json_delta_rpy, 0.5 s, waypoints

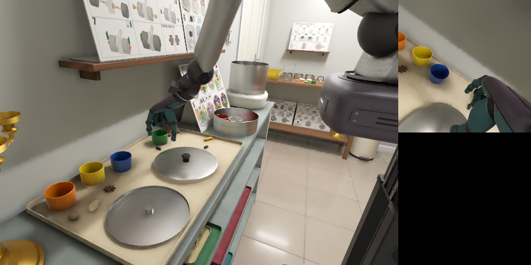R 581 67 100, -1 9 -100, 100 3 -1, 49, tips 15 3 124, 15 91 126, 6 43 74, -10 40 66, -22 39 60. Base. Camera 199 620 400, 38 -84 -40, -90 -43 4

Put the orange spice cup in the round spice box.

{"arm": {"position": {"x": 54.4, "y": 209.7, "z": -10.5}, "rotation": {"roll": 3.5, "pitch": 0.0, "yaw": 13.4}, "thumb": {"thumb_x": 0.1, "thumb_y": 0.1, "thumb_z": 0.0}, "index": {"index_x": 0.1, "index_y": 0.3, "index_z": -0.2}, "middle": {"middle_x": 0.0, "middle_y": 0.1, "middle_z": -0.3}, "ring": {"ring_x": 0.0, "ring_y": 0.0, "ring_z": 0.1}, "little": {"little_x": 0.6, "little_y": 0.5, "little_z": -0.2}}, "base": {"forward": -0.1, "left": -0.1, "turn_left": 0.0}}
